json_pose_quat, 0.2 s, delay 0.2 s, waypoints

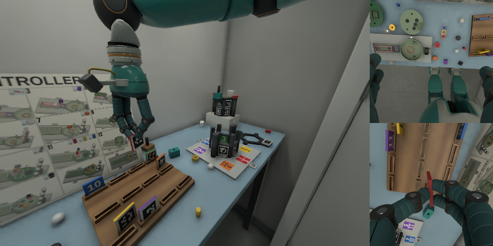R 456 -155 160, 1 1 -100, 93 37 2, 0, tips 0 -9 144, 12 7 146, -12 7 146. L 415 143 322, 0 0 -100, 0 -100 0, 126, tips 0 75 145, 12 -74 147, -12 -74 147. Base. Head -42 21. Camera 177 -62 288, 69 -63 -36, -67 -74 0
{"right": {"position": [0.456, -0.155, 0.160], "rotation": [0.003, 0.560, 0.829, 0.008], "gripper": 0.000, "thumb": [0.000, -0.009, 0.144], "index": [0.012, 0.007, 0.146], "middle": [-0.012, 0.007, 0.146]}, "left": {"position": [0.415, 0.143, 0.322], "rotation": [0.000, 1.000, 0.000, 0.000], "gripper": 0.126, "thumb": [0.000, 0.075, 0.145], "index": [0.012, -0.074, 0.147], "middle": [-0.012, -0.074, 0.147]}, "base": [0.000, 0.000, 0.000], "head": [-0.734, 0.366]}

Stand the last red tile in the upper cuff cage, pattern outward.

{"right": {"position": [0.427, -0.237, 0.187], "rotation": [0.003, 0.581, 0.814, 0.008], "thumb": [0.000, 0.021, 0.125], "index": [0.012, -0.018, 0.132], "middle": [-0.012, -0.016, 0.133]}, "left": {"position": [0.416, 0.143, 0.322]}, "head": [-0.727, 0.364]}
